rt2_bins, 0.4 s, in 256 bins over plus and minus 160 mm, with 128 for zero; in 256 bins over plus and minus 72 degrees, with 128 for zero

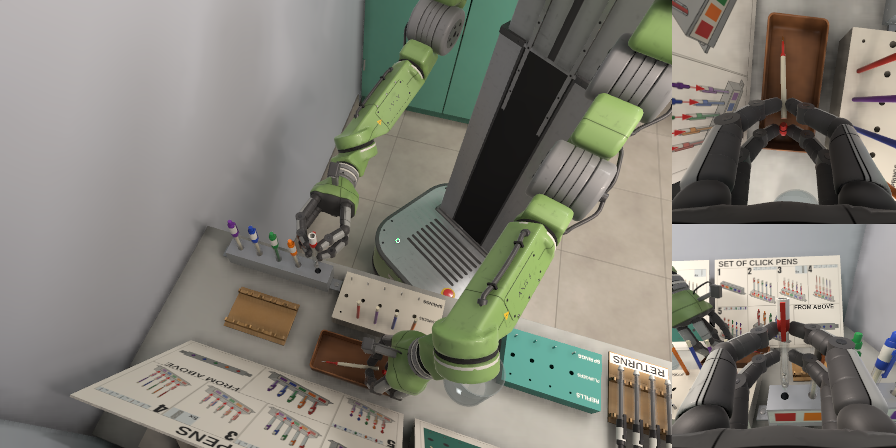R 567 30 139, 82 57 -1, 57 -82 0, 7, tips 18 -12 146, 18 11 146, -18 11 146, -18 -11 146. L 590 255 43, 23 -29 -93, -77 -64 0, 2, tips 18 8 146, 18 -10 146, -18 -12 149, -18 11 149. Base. Camera 745 354 833, -29 -42 -86, -80 59 -2

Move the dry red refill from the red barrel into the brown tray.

0 128 127 127 128 128 128 255 128 128 128 128 128 128 128 128 128 128 128 128 128 128 127 128 128 128 255 128 128 128 128 128 128 128 128 128 128 128 128 128 128 128
